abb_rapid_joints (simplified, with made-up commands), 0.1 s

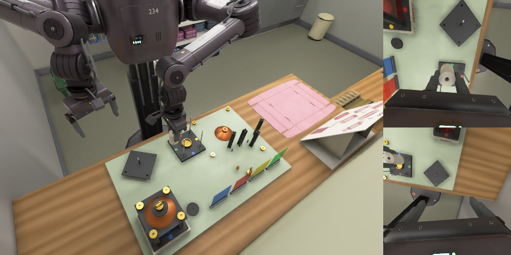R joints 146 51 -136 124 -74 27 129, 403 -249 322, 0 0 -100, 41 -91 0, 110. L joints 103 9 -110 94 -70 11 94, 446 -16 192, 1 -1 -100, -99 -15 0, 36. Torso joints 821. Base. Camera 880 -174 818, -55 30 -78, 41 91 6
T_ROB_R: MoveAbsJ [146.3,51.3,-135.7,123.8,-73.9,27.3,128.8], v10, fine, tool0;
T_ROB_R: g_MoveTo 110.0;
T_ROB_L: MoveAbsJ [103.1,8.9,-110.2,94.3,-70.2,11.1,93.6], v10, fine, tool0;
T_ROB_L: g_MoveTo 36.1;
Set_torso [821.0];
Set_base [0.0,0.0,0.0];

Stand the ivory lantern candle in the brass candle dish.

T_ROB_R: MoveAbsJ [146.3,51.2,-135.7,123.7,-73.9,27.3,128.8], v10, fine, tool0;
T_ROB_L: MoveAbsJ [106.4,15.5,-112.4,103.4,-68.5,11.2,95.4], v400, fine, tool0;
T_ROB_L: g_MoveTo 32.3;
Set_base [0.1,-0.1,0.0];
